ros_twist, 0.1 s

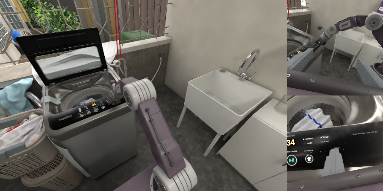R 647 -169 1009, 58 7 -81, 13 -99 0, 0. L 368 182 1293, 26 -91 -32, -96 -28 1, 110. Camera 11 -42 1613, 64 -39 -66, -52 -85 0

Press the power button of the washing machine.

right_twist: {linear: {x: -0.017, y: 0.014, z: 0.054}, angular: {x: 0.00, y: 0.00, z: 0.00}}
right_gripper: {position: 0.000}
left_twist: {linear: {x: 0.011, y: -0.002, z: -0.003}, angular: {x: 0.00, y: 0.00, z: 0.00}}
left_gripper: {position: 0.110}
